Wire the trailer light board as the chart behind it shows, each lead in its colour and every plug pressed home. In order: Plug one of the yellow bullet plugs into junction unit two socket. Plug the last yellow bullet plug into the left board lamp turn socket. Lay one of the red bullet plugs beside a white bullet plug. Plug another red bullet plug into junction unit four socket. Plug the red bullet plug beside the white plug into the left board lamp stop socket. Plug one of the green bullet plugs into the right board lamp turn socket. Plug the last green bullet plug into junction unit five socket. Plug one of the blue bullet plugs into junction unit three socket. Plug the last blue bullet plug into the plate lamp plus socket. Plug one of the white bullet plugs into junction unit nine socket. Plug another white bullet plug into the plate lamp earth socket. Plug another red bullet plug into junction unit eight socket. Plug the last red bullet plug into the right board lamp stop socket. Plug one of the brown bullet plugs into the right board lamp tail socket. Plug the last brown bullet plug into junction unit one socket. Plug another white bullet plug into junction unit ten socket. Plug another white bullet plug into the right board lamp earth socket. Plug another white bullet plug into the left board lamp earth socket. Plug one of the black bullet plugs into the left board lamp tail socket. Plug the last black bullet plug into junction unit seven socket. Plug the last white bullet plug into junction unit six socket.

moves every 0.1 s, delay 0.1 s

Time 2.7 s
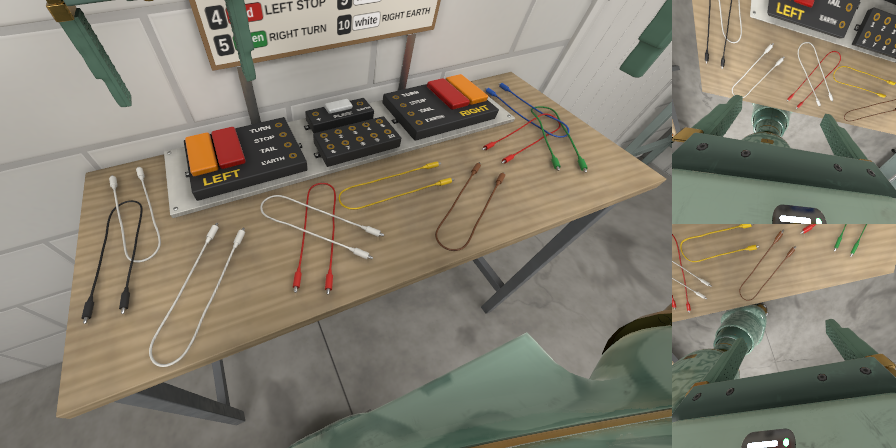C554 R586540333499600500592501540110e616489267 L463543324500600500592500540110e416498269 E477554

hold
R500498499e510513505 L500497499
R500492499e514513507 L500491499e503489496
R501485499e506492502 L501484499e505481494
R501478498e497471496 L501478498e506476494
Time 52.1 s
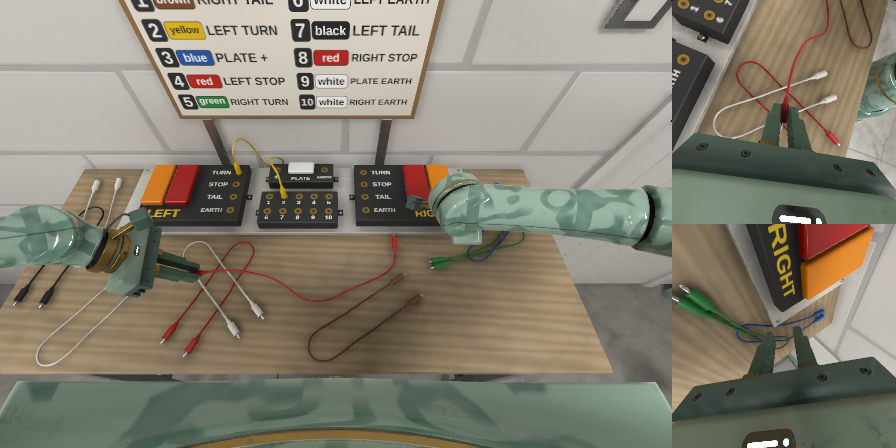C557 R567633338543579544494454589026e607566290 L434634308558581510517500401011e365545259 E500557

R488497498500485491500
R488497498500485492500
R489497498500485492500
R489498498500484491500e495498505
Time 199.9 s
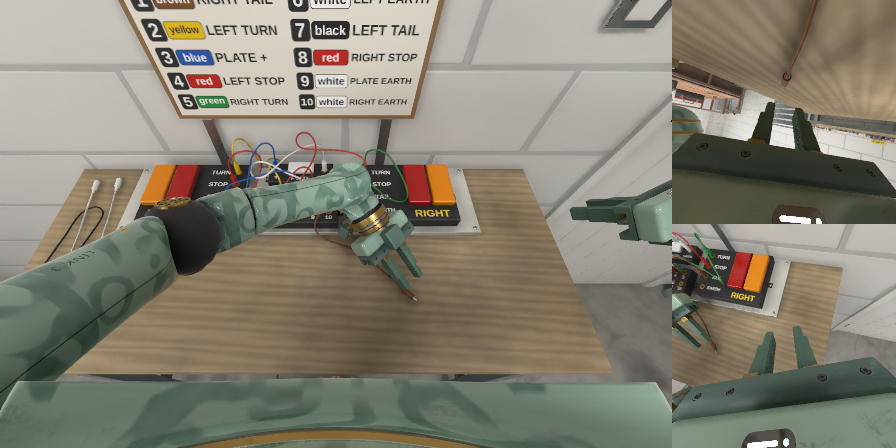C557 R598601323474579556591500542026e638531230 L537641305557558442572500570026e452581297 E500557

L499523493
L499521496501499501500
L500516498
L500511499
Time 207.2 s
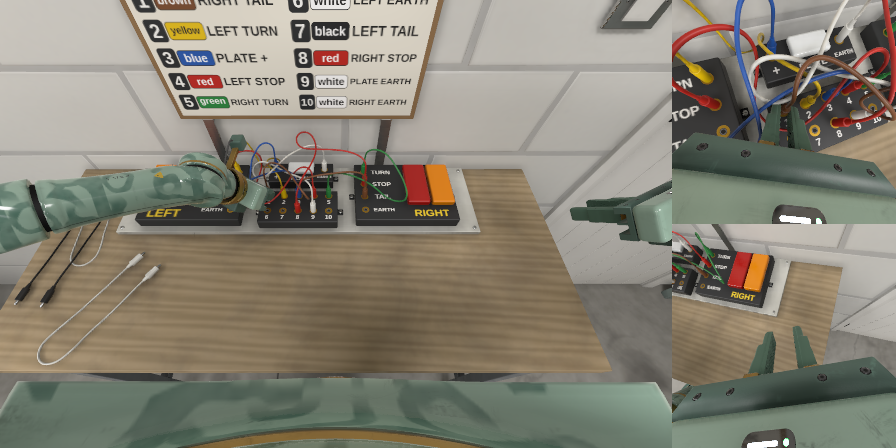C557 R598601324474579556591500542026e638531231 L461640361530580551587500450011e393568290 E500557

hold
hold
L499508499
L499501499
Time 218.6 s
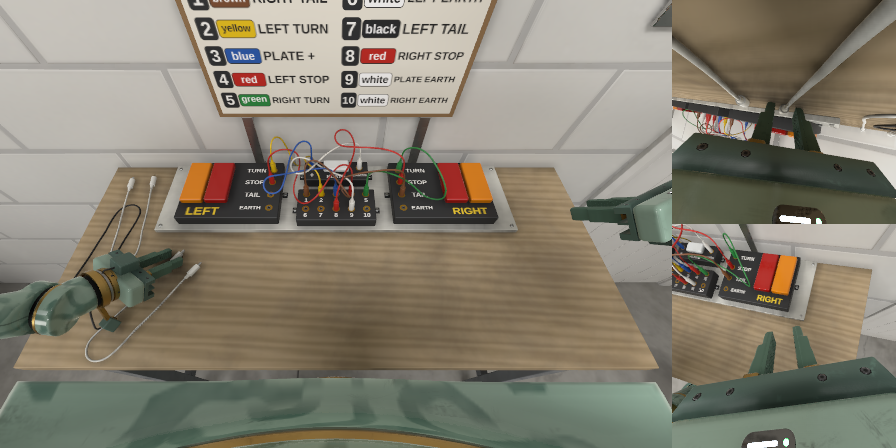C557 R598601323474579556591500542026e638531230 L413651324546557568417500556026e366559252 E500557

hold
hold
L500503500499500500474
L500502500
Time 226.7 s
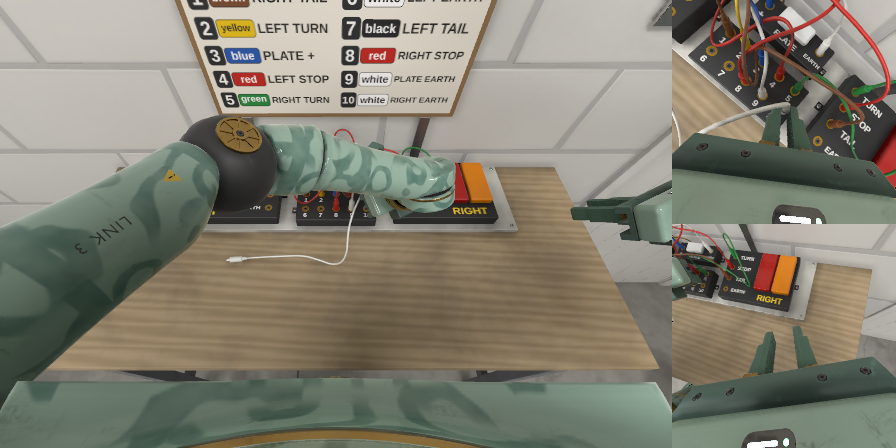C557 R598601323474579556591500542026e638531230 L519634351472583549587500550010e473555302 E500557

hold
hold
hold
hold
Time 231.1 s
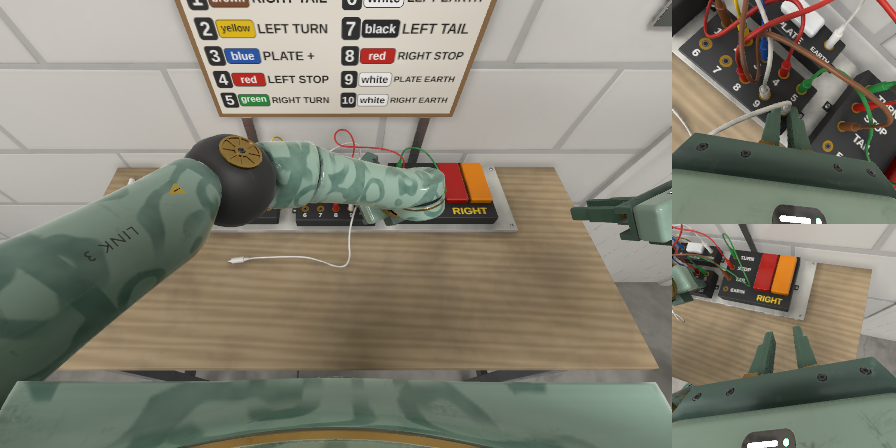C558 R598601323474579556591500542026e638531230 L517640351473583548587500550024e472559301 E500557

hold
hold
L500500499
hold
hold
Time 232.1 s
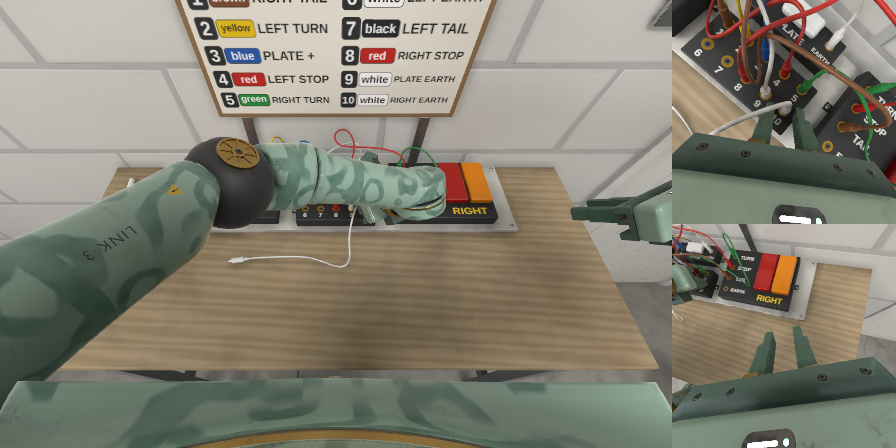C557 R598601323474579556591500542026e638531230 L517639351472583548587500550026e471561301 E500557

R470505501495505503500 L506472487500501500500
R459507501492508505500 L506462483498502499500
R451508501489510506500 L501458479496503498500
R449507501488511506500 L488459477492505496500
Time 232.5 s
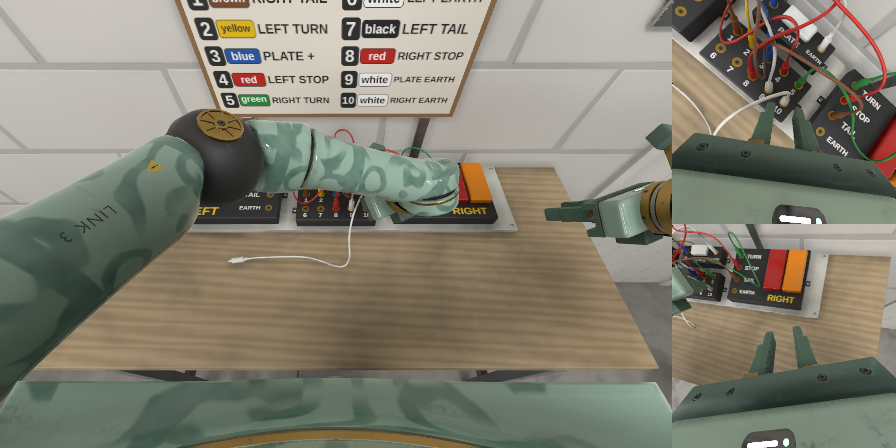C557 R584604323474583550594509533026e638539242 L519626345475584547588500548026e466548307 E500557

R450507501488511507500 L474465479488507494500e448474518
R454507501488511507500 L462476483486508494500e439485514
R456507500487511507500 L456485486485509494500e436491508
R459506500487512507500 L454491488485510495500e435496501
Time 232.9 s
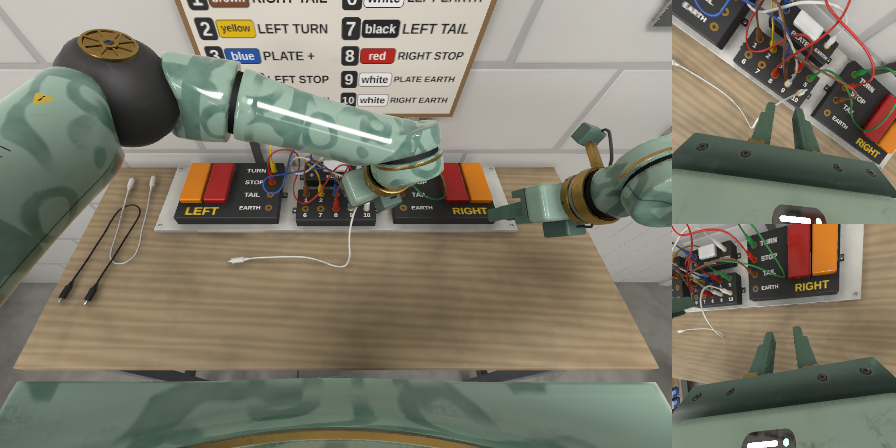C557 R563607323473588538596523514026e633550260 L507613336487593534593500537026e441540313 E500557

R461506499487512507500 L453495490485510496500
R461506499487511508500 L450496490486511496500
R462506500488511508500 L448495490487513497500
R463506499488511507500 L448495490490513499500
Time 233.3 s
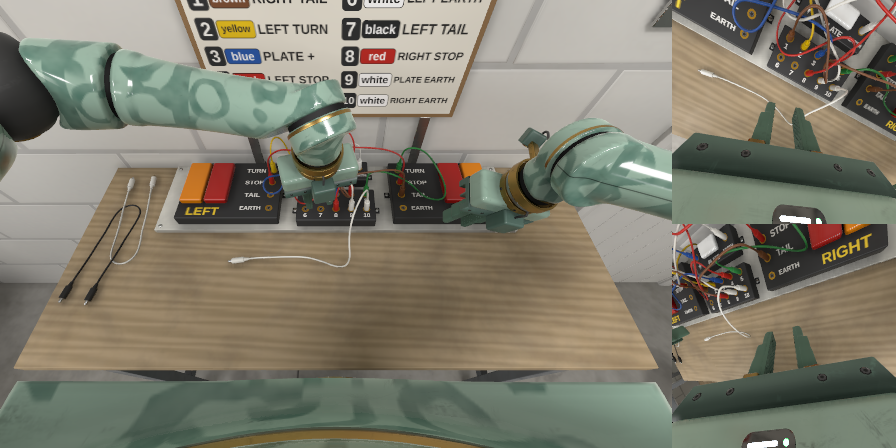C557 R545610324468592525593535491026e624558275 L486611332497599515598500521026e415539309 E500557

R464505499488511507500e478508527 L448495491493513500500
R464504499488512507500 L447495492497514500500
R464504499488511507500 L447495493501513500500
R464504499488511508500 L448494494506513500500
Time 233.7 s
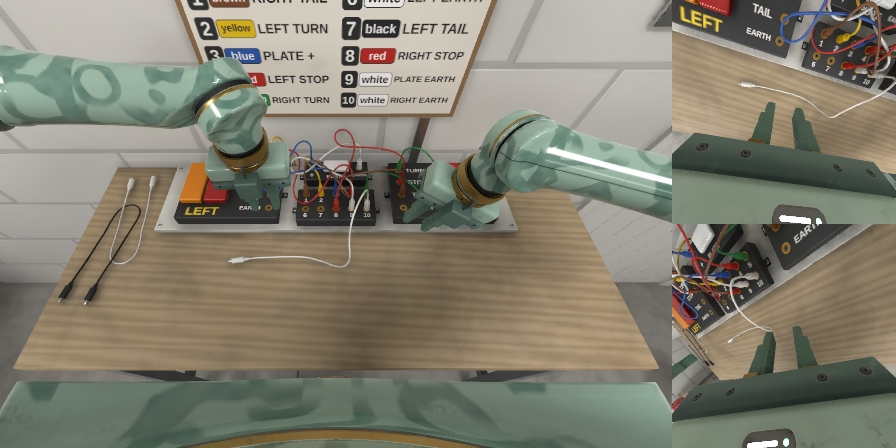C558 R529612323462592513586540468026e613562286 L463609328500600508600500500026e393535298 E500557

R465505499488511508500 L449495495510513500500
R465505499488511507500 L450494496512512499500
R464504499488511507500 L453494497513511498500
R464504500488511508500 L454494497515510498500
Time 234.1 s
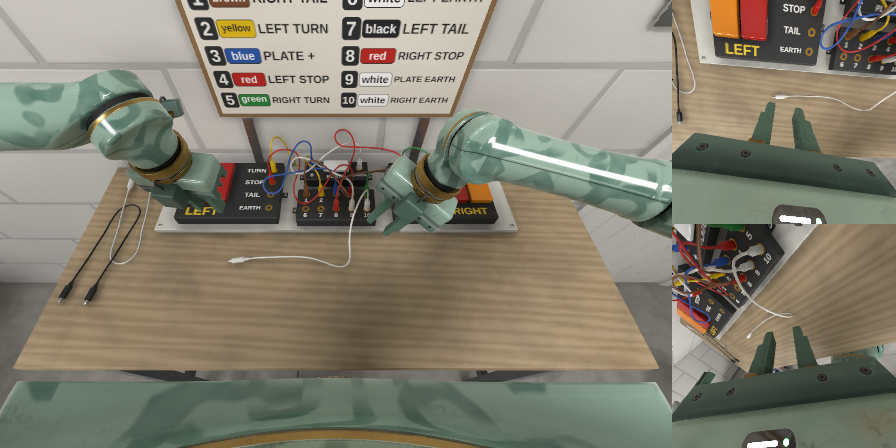C557 R513615323454589502574540446026e603567292 L441606327505597523598499481026e374534277 E500557

R464504500488511508500 L455493497515510497500
R463504500488512507500 L455493497515509496500
R466504500488511507500 L459494497514507496500
R478502500493506505500 L473496498509505498500
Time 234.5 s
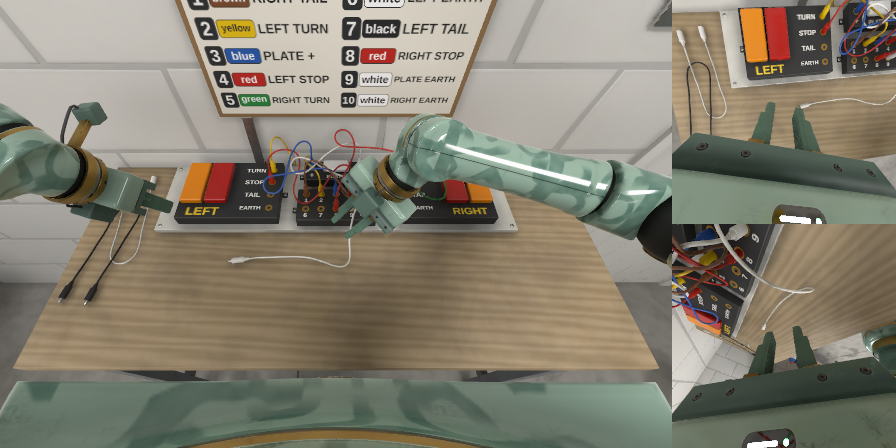C557 R497617323444583494559535427026e593572297 L421603325516589542594499467026e362538249 E500557

R490501500497503502500 L486497499505502499500
R495500501498502501500 L493498500503501499500
R495500500498502502500 L493499499
R494500500 L492499499502501499500
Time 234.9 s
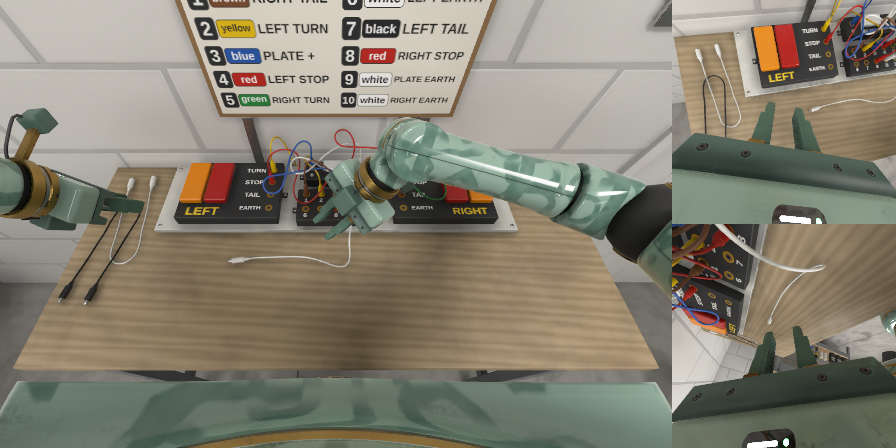C557 R491617323440580492554532422026e590573297 L414602325520585548593500462026e361538241 E500557

R494501500499502501500 L492499499
R494501500498502501500 L493499499502501499500
R494500499498502501500 L493499499502501499500e499498491
R494500500498502501500 L492498499502501499500e499497492
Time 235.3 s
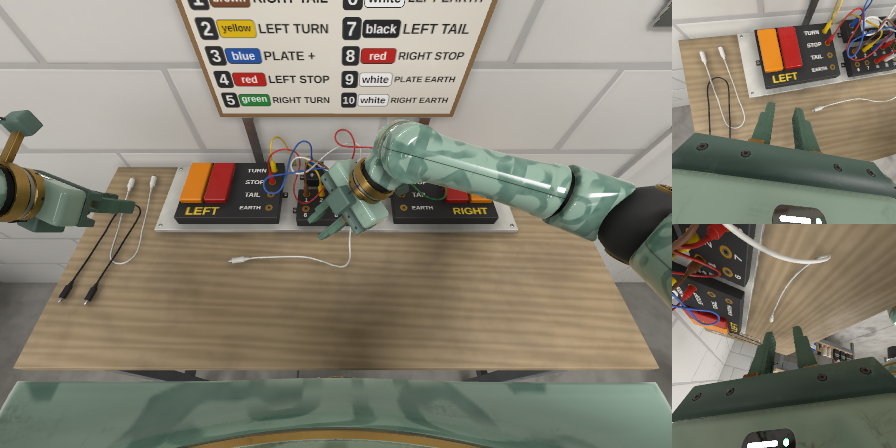C557 R489618323439579492551531420026e588574297 L411602325522584550592500461026e361538237 E500557

R494500500498502501500 L491498499502501500500e499495492
R494500500498501501500e498503501 L491499498502500500500e500481497
R494500500498501502500e496504501 L492498499502501499500e501475500
R487501500496504503500 L490496500503503499500e502466501
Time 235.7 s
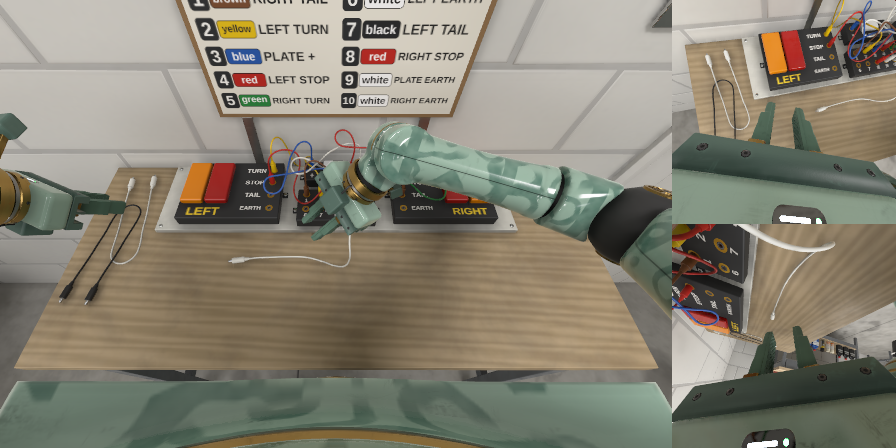C557 R486618323437577490548529417026e586575298 L408602324523582553592500461026e361534235 E500557

R473503500493508504500 L485495499504504499500e506451507
R463504501490510506500 L485495500504504499500e508446511
R458507501488511507500 L492497501503504499500e507462512
R455511502487511507500 Le504485508
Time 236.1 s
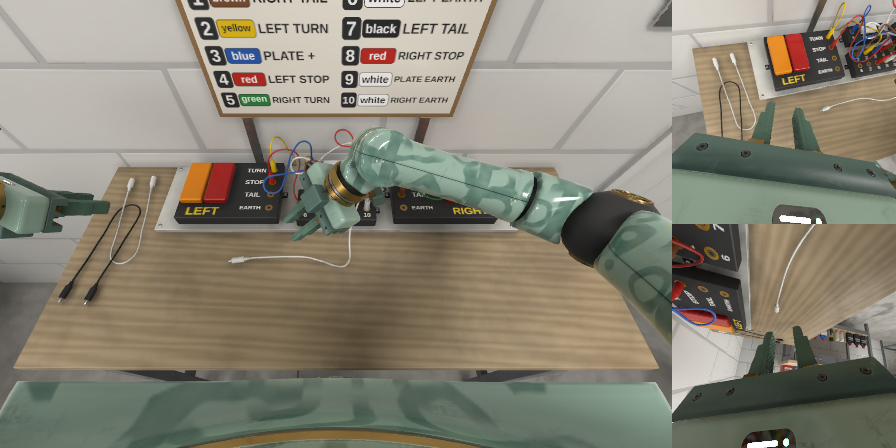C557 R476619324432572489539523411026e579578299 L402601324525580555591500459026e362521236 E500557

R454516502488511507500
R455522501489511507500 L500500499
R462530500490510507500
R471532501492508505500
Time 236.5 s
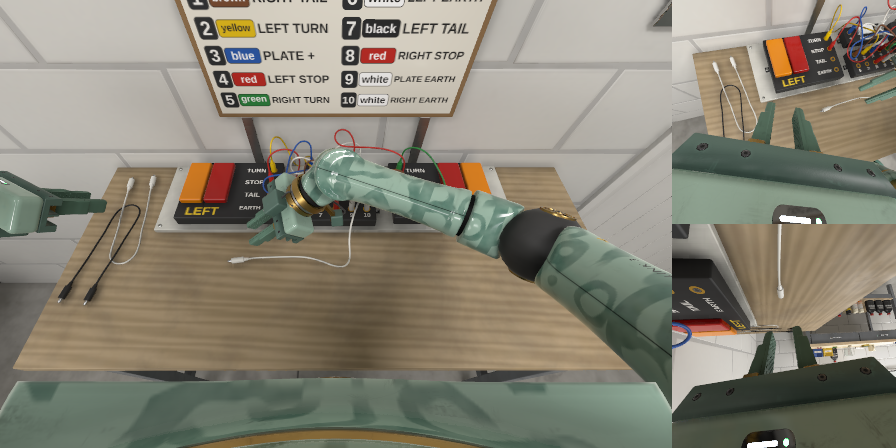C557 R454628325422561488520505402026e557587294 L402601324526579555590500457026e363517238 E500557

R483527501496505503500
R491518500
R497510500500501500500
R499504500
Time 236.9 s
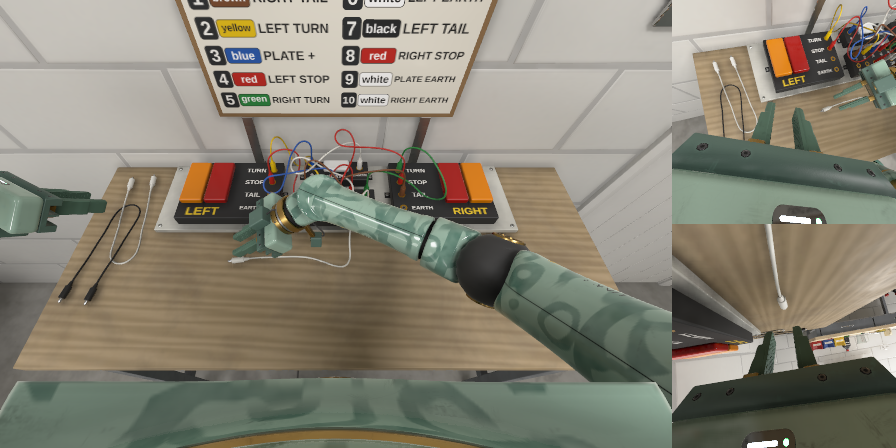C557 R447638325419557489514500401026e549590290 L402601324526579555590500457026e363517238 E500557

hold
hold
hold
hold
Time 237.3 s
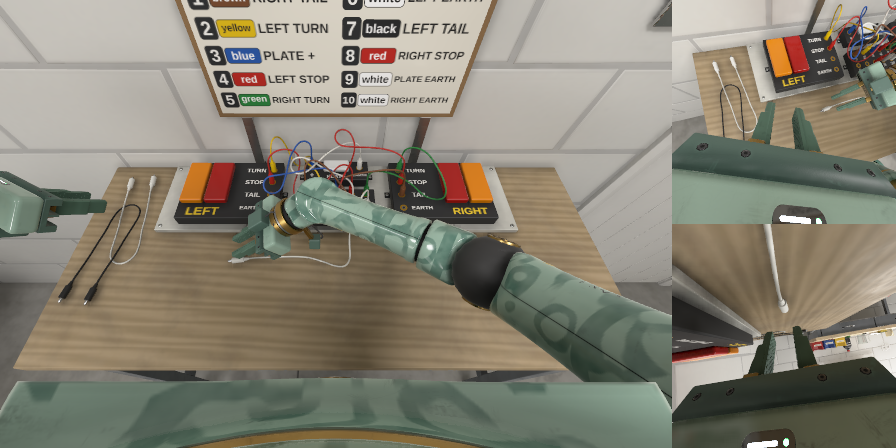C557 R447639325419558489513500401026e549590290 L402601324527579555590500457026e363517238 E500557

hold
hold
R501499500 L501500500
hold
L501499499
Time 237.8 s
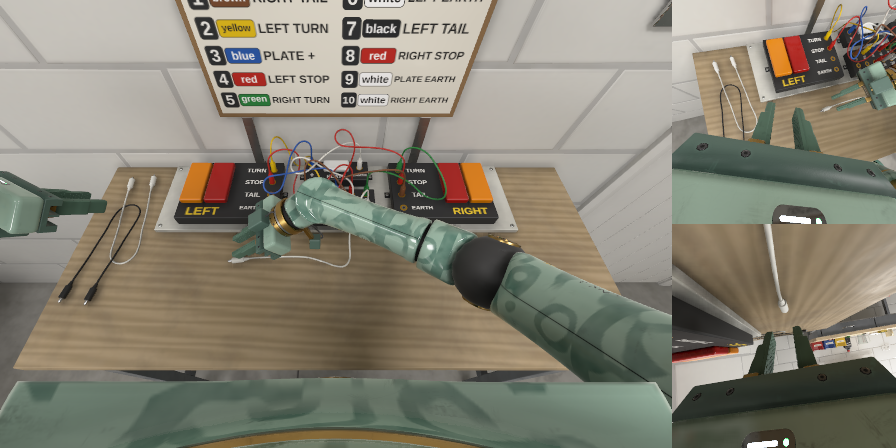C557 R447638325419558489513500401026e549590290 L402601324527579555590500457026e363517238 E500557

R500500500
R500501500
R497508497500500502500
R493516494499500504500
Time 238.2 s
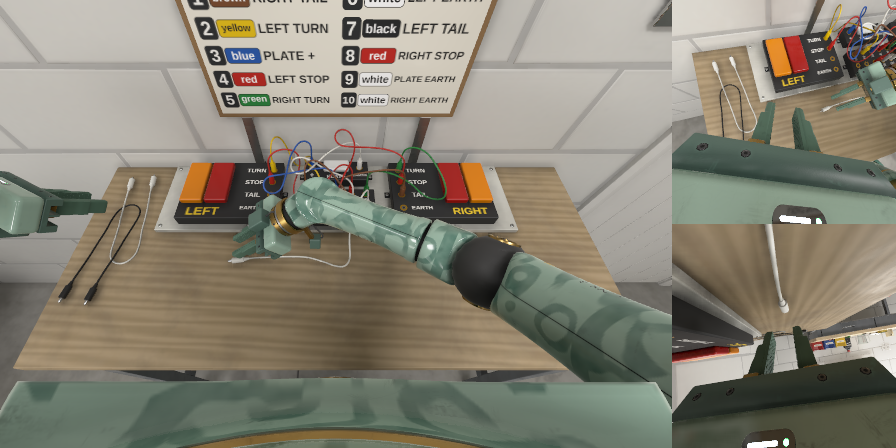C557 R447639325419557489513500401026e548591290 L402601324527579555590500457026e363517238 E500557

R493520493499499504500
R496521495500499503500
R498517498
R500511499
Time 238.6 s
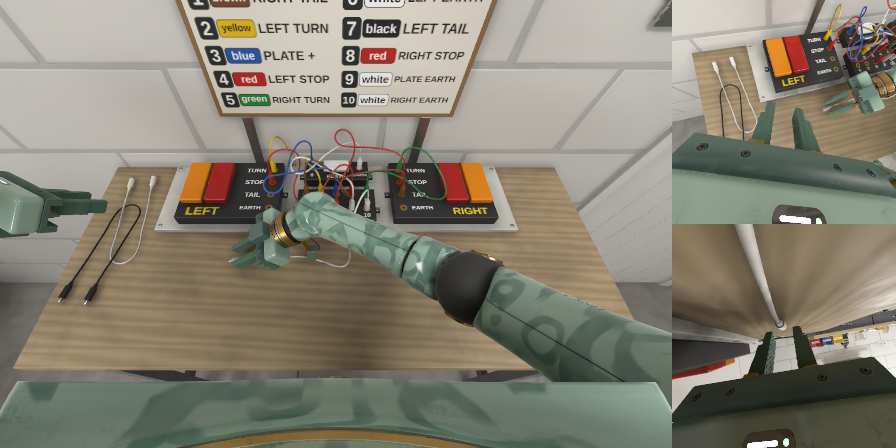C557 R444648323416553488514500401026e541593285 L402601324527579555590500457026e363517238 E500557

R501506500
hold
hold
hold
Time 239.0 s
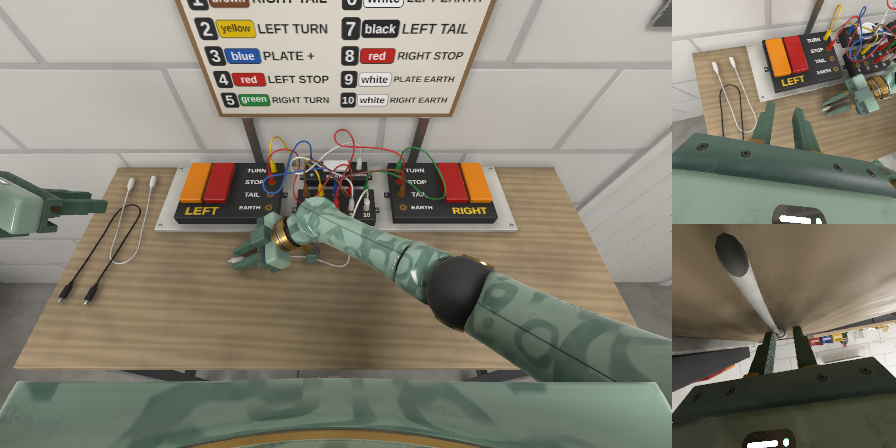C557 R444649323415552488514500401026e540593285 L402601324526579555590500457026e363517238 E500557

R501504500501500498474
R501501499
hold
hold
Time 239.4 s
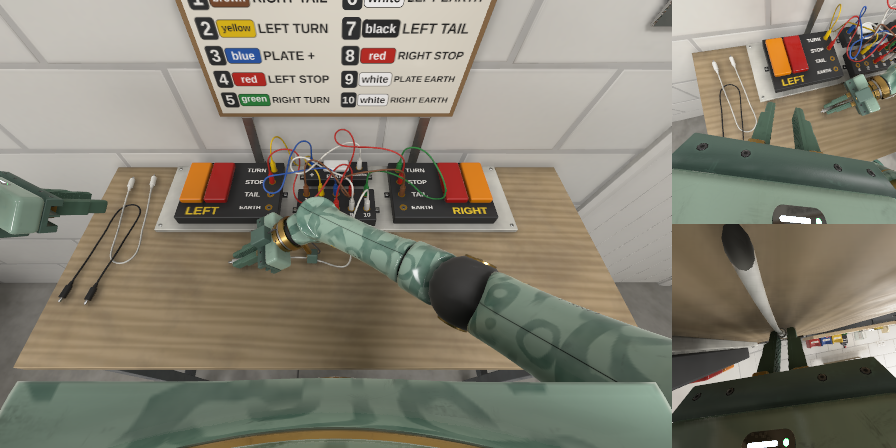C557 R444649323416553488515500401011e541593285 L402601324527579555590500457026e363517238 E500557

R500501501
hold
hold
hold
R500487502
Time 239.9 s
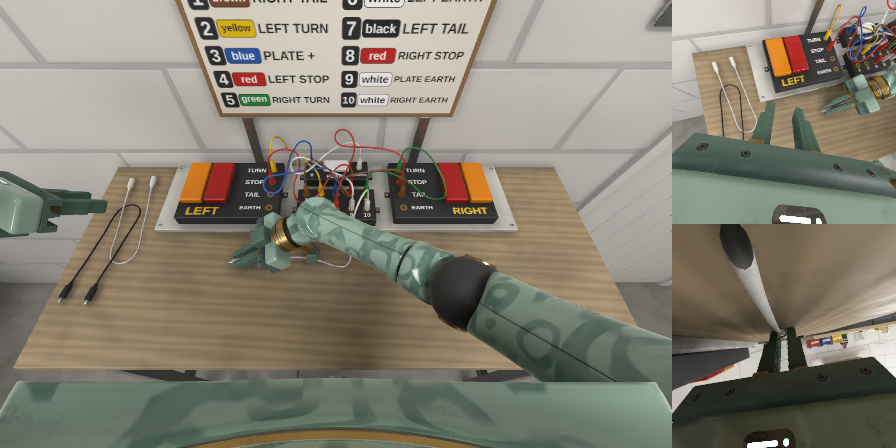C557 R444649323416553488515500401011e541593285 L402600324527579555590500457026e363517238 E500557

R500472502501500498500
R501460500504497495500
R504454500507495492500
R508454502508493489500
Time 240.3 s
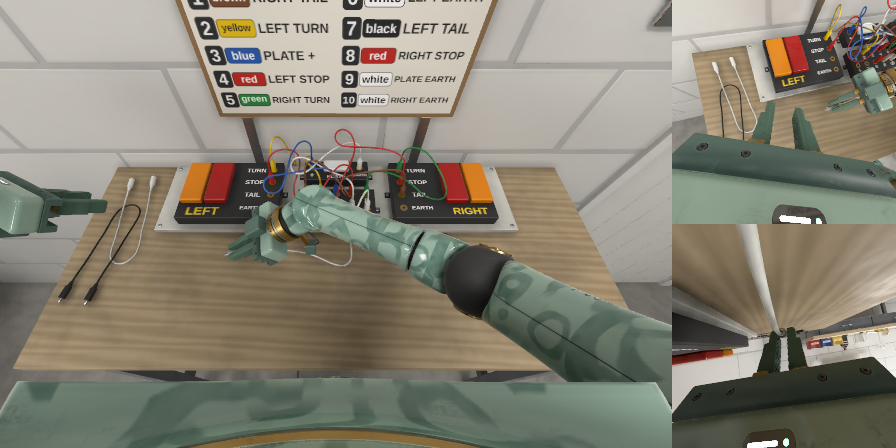C557 R444635323419558488517504402011e549588292 L402600324527579555590500457026e363517238 E500557

R514457503509492487500e513465529
R522464506510492487500e515465526 L500500500
R529473508510492487500
R534481509509491487500
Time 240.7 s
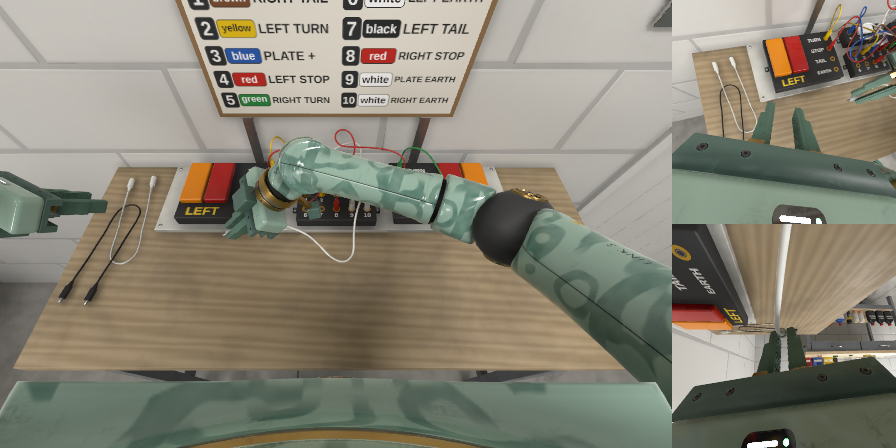C557 R452619325433573490530514405011e557574303 L402601324527579555590500457026e363517238 E500557

R537488510509491487500
R537494511510491487500
R537498511510492487500
R537499511510492487500
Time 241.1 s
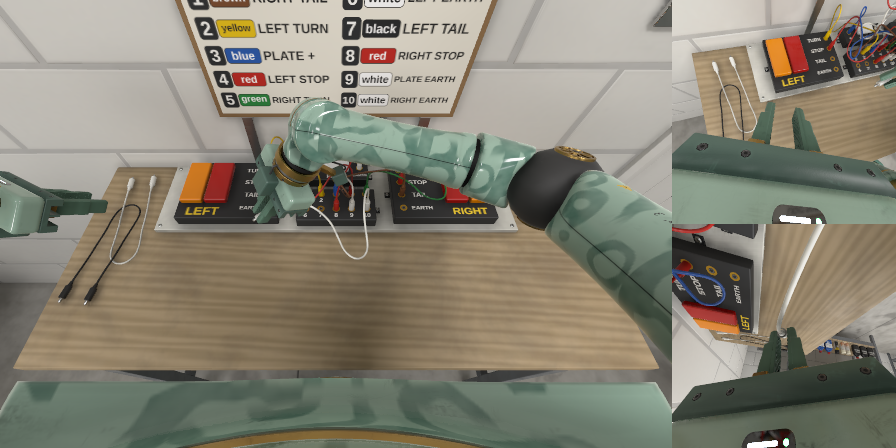C557 R468614329449586495545521413011e564565307 L402601324527579555590500457026e363517238 E500557

R536499510509492487500
R535498510509492486500
R535498511510491486500
R536498511510491487500
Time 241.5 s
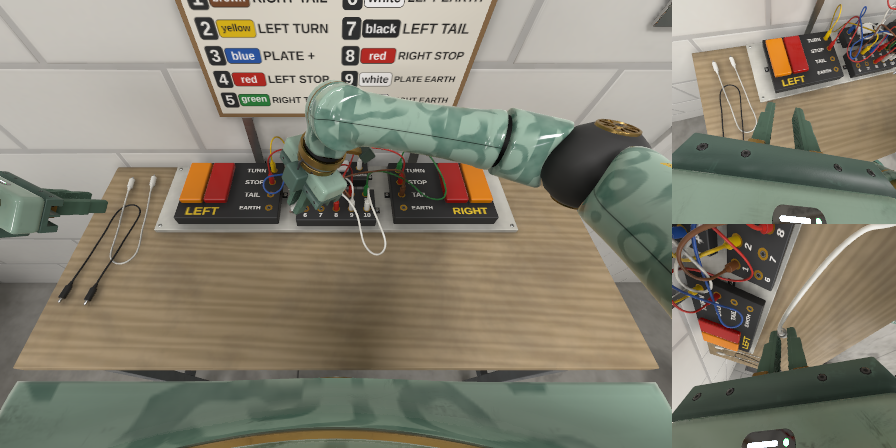C557 R483614334467594503559523423011e570558309 L402601324527579555590500457026e363517238 E500557

R536498510509492487500
R536498511510492487500
R535498512510492487500
R536497511510492487500
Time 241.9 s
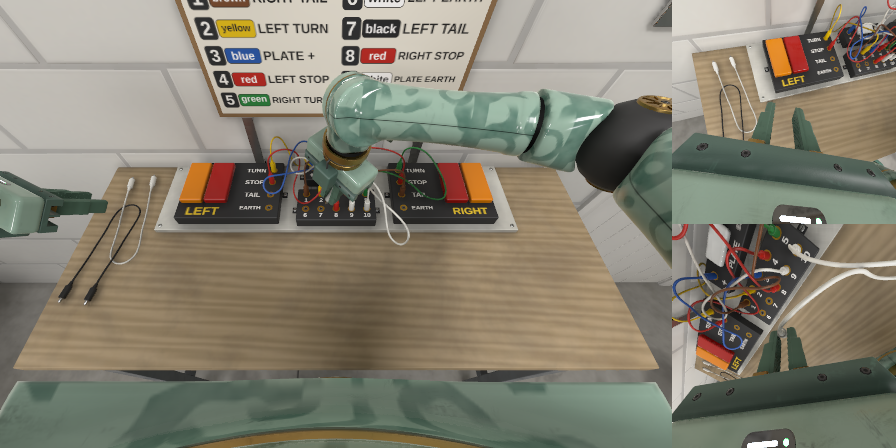C557 R499614339485598515573522435011e577553309 L402601324527579555590500457026e363517238 E500557

R537496511510492487500
R538497512510493487500
R539497512510493487500
R541500512509492487500
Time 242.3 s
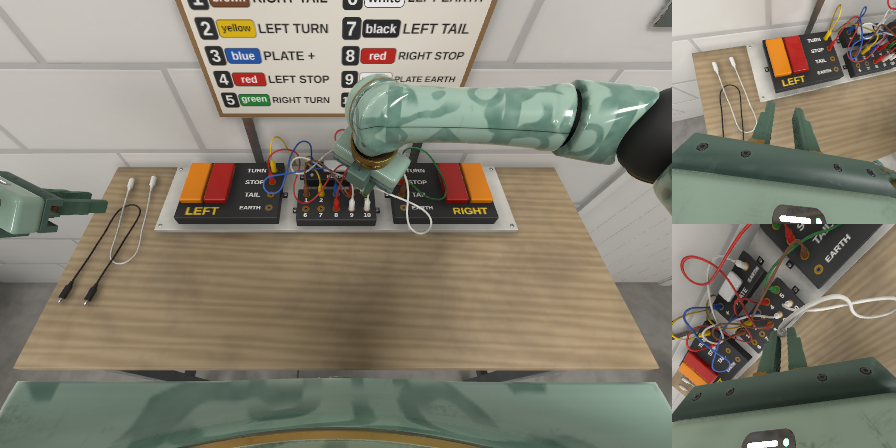C557 R515612344501595530584516448011e585549308 L402601324527579555590500457026e363517238 E500557

R542506513509492487500
R539517513510492487500
R533529511510492488500
R522537506508494490500
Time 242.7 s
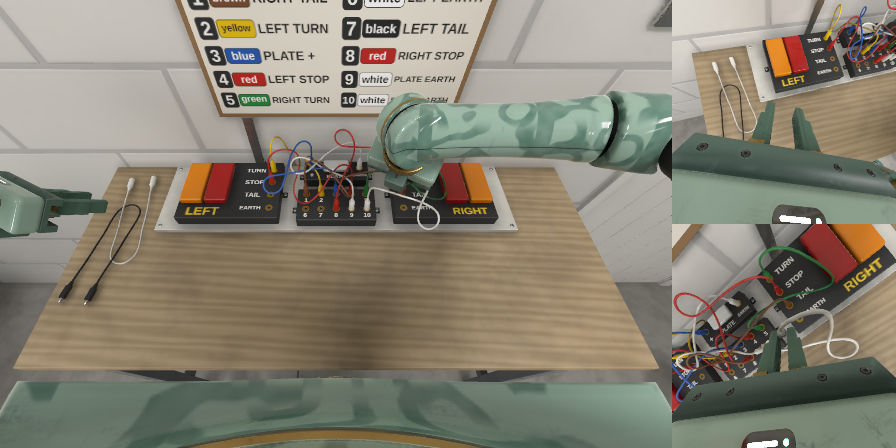C557 R531616350513590543591507459011e591551305 L402601324527579555590500457026e363517238 E500557

R510538503505496493500
R502529501503498497500
R500519499
R499510499
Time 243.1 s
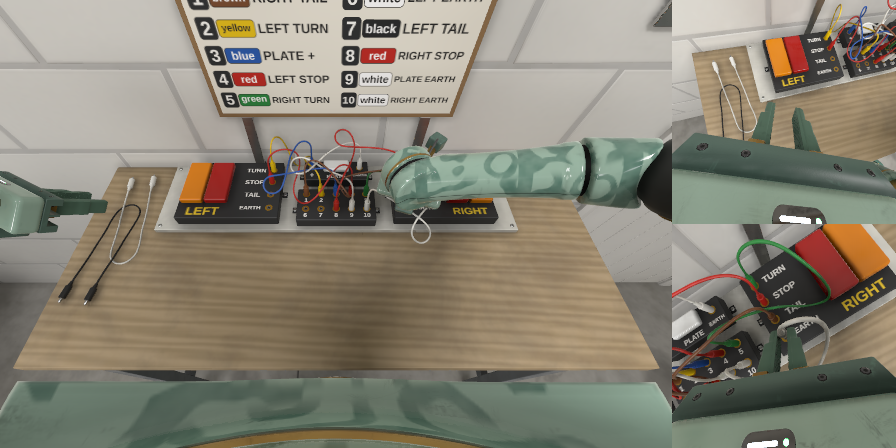C557 R537632352519584552594500465011e591561302 L402601324527579555590500457026e363517238 E500557

R500505499
hold
hold
hold
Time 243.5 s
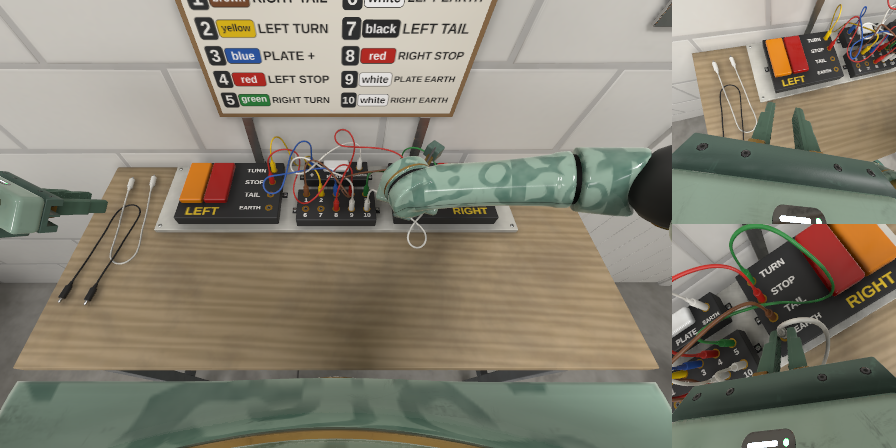C557 R537634352519584552594500465011e591562302 L402601324527579555590500457026e363517238 E500557

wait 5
R499501499
R498503499
R499504499
R500504499
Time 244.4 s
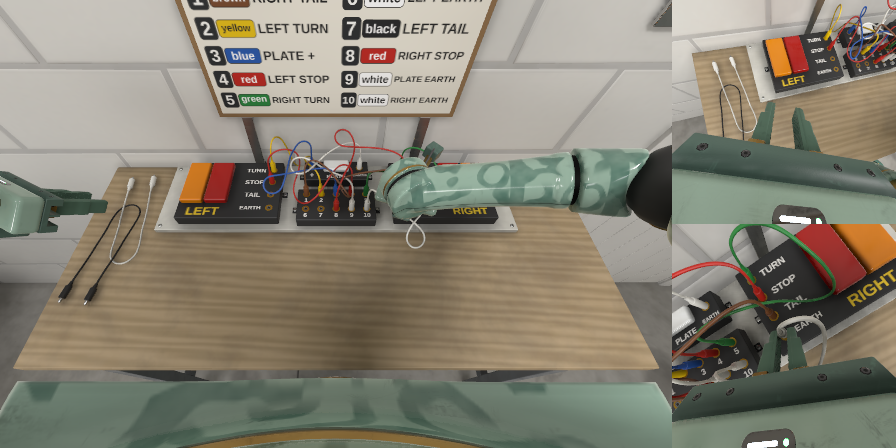C557 R537635351519584551594500465011e590562302 L402601324527579555590500457026e363517238 E500557

R500505500
R501507500
R501510500
R500512500
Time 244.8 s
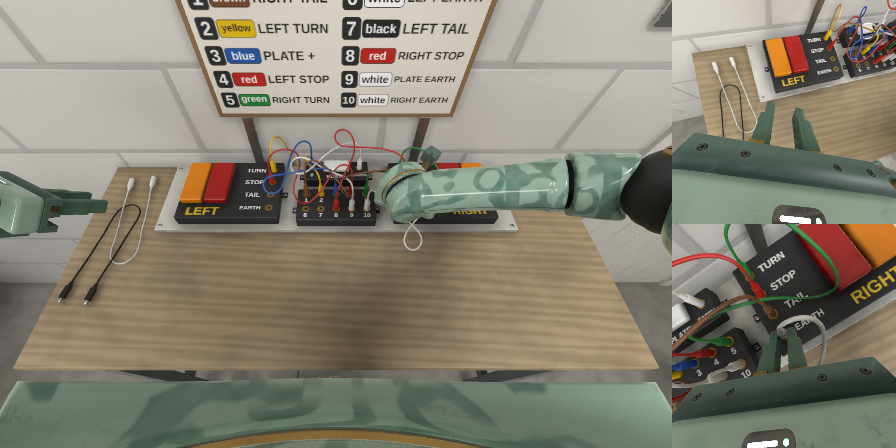C557 R537638352519584552594500465010e590564302 L402601324527579555590500457026e363517238 E500557

R500513499
R501515499
R501514499
hold
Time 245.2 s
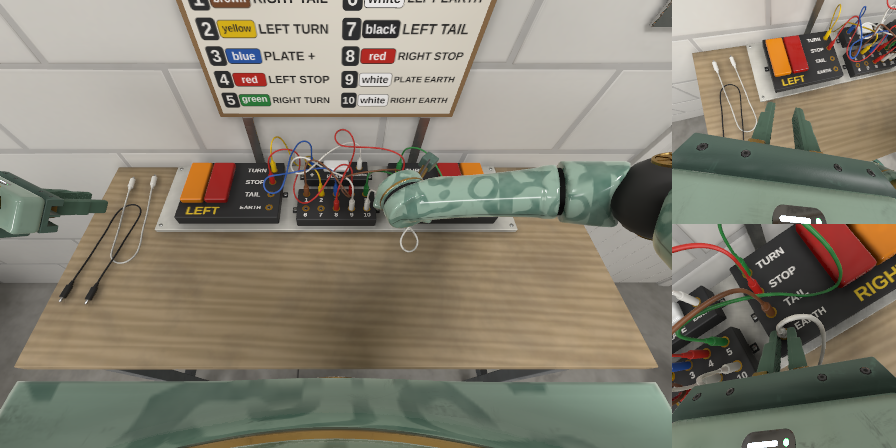C557 R537641352519582553594501465011e589566302 L402601324527579556590500457026e363518238 E500557

hold
R500504499e499497502
R500499499
R500497499
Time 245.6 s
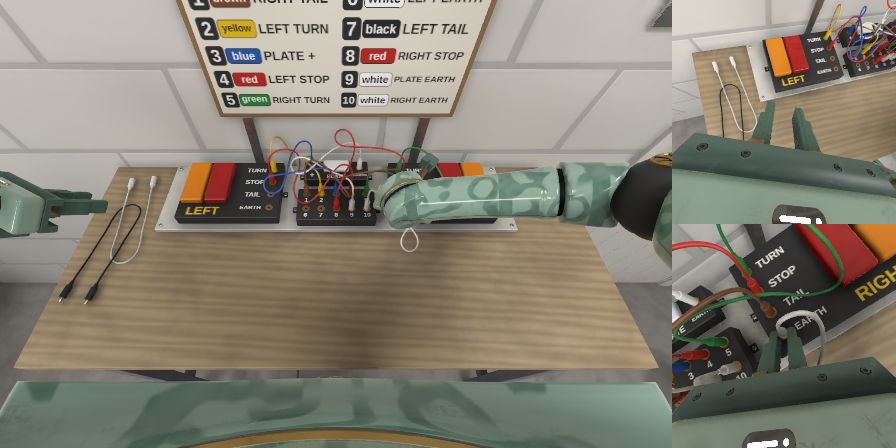C557 R537640352519583552594501465011e589565302 L402601324527579555590500457026e363517238 E500557

hold
hold
hold
R500497499500500499515
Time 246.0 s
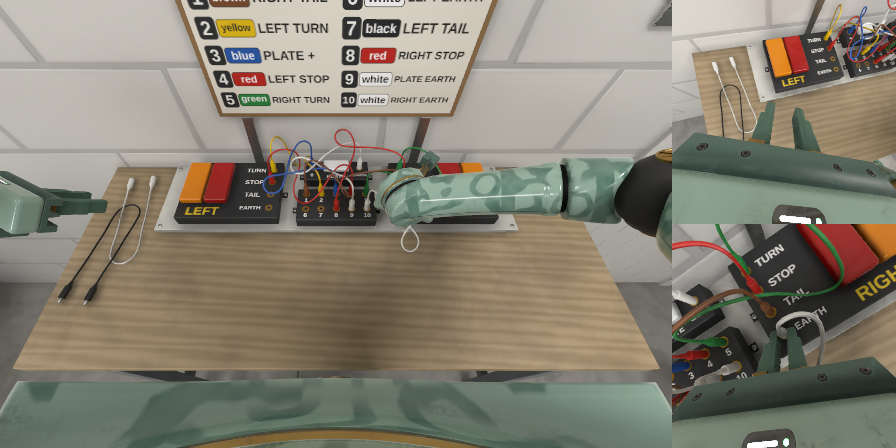C558 R537640351519584551594501465011e589564302 L402601324527579555590500457026e363517237 E500557

hold
hold
hold
hold
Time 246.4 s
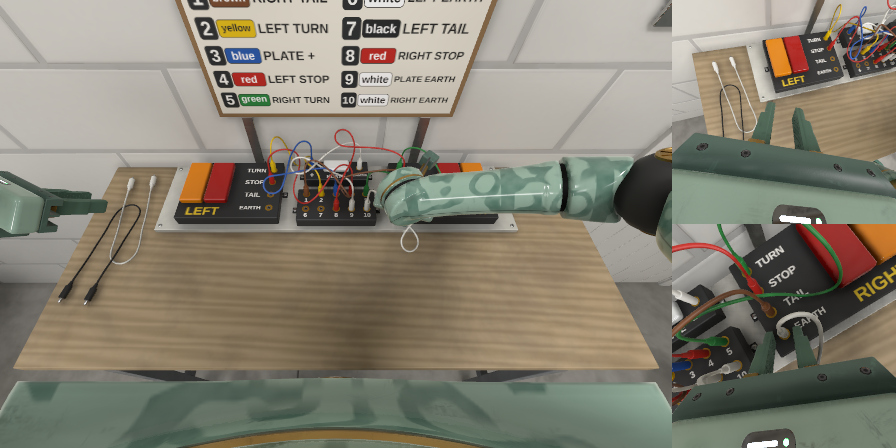C557 R537640352519584551594500465026e589564302 L402601324527579555590500457026e363517238 E500557

hold
hold
hold
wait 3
L499500501500497498500
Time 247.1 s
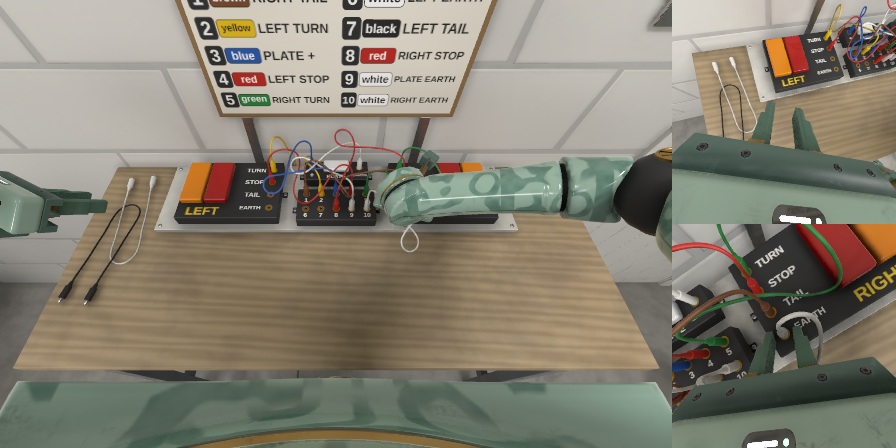C557 R537640351519584551594500465026e589564302 L402601324527579555590500457026e363517238 E500557

L498500504499494494500
L496501508499490489500
L494502512499485485500
L492501516498481481500
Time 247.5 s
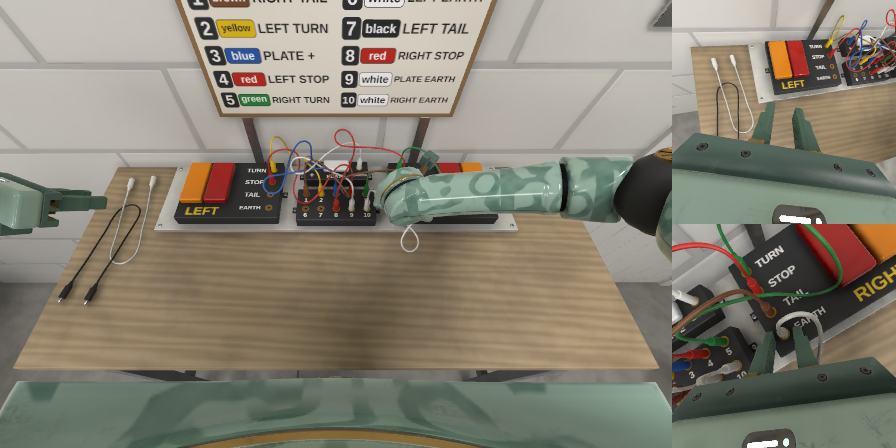C557 R537640351519584551594500465026e589564302 L401601326529576558594488468026e362521238 E500557

L490502520498478476500
L488502523498475473500
L485502526497472470500
L482504529497469466500
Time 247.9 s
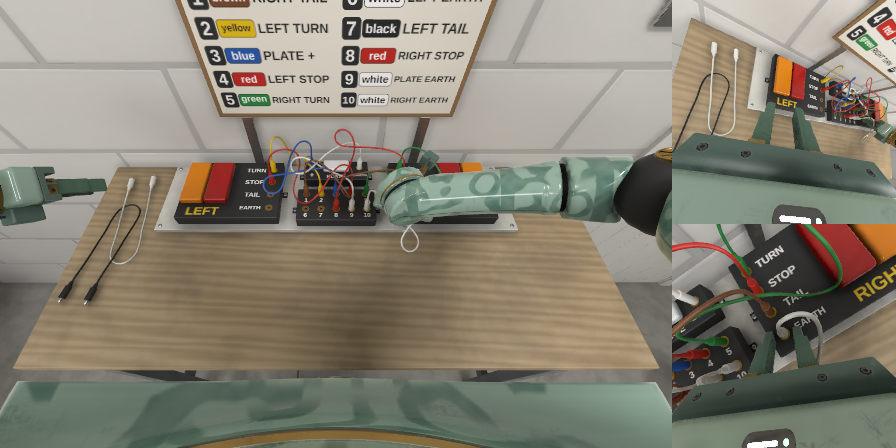C557 R537640351519584551594500465026e589564302 L397602336534567566588452503026e361531239 E500557

L478506532498467464500
L475508533498465462500
L473511532497465461500e504531514
L471514532497465460500e506530516
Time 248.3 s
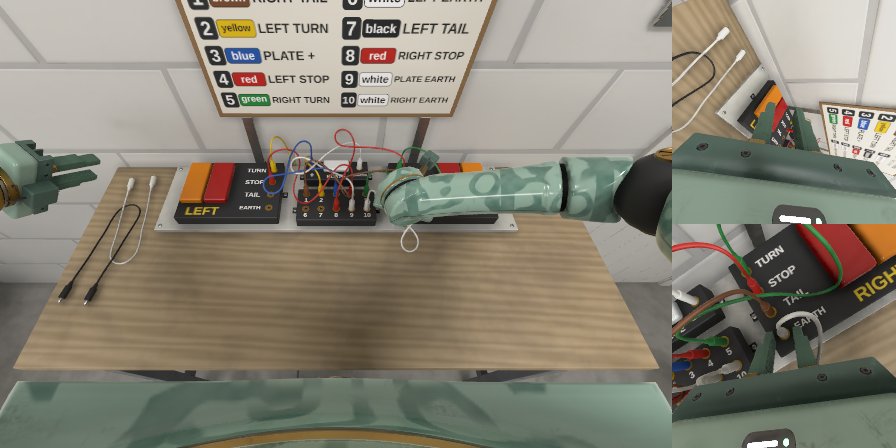C557 R537640351519584551594500465026e589564302 L389605349531553579546419537026e361542241 E500557

L470518532497465460500
L471523528496465461500
L473525526496465462500
L476527523496466463500
